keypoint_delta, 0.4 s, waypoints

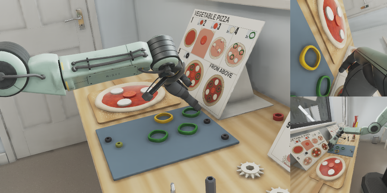R 85 387 851, 55 81 20, -34 -1 94, 53, tips 20 6 149, 20 106 150, 8 52 89, -13 49 80. Base. Camera 1299, -5 39 92, 99 12 0

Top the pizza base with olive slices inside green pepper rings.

R506507497500499502504500494t500502500i500498500m500500499r500500500
